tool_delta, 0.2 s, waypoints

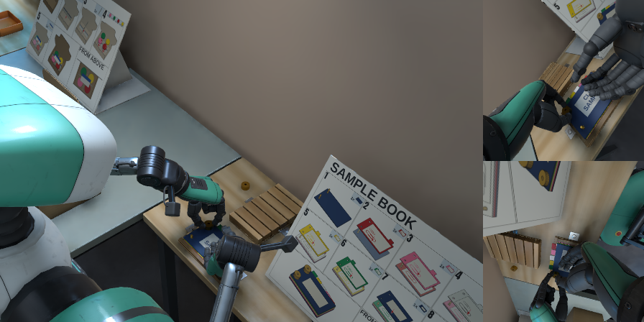R 2 936 776, -22 26 94, 7 97 -25, 17, tips 15 31 125, 21 63 125, 4 63 125, -12 63 121, -28 65 110. L -38 964 841, 4 100 3, -95 4 -30, 4, tips 17 -33 124, 15 -62 125, 6 -44 67, -10 -41 59, -21 -40 53. Base. Camera 1000, 3 68 74, 100 -4 0

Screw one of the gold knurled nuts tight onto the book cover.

R500503500500500500502t500500500i500500500m500504501r500499500l500500500 L501500499501504548496t500483494i503519493m500500497r500500499l500500499 B500500500
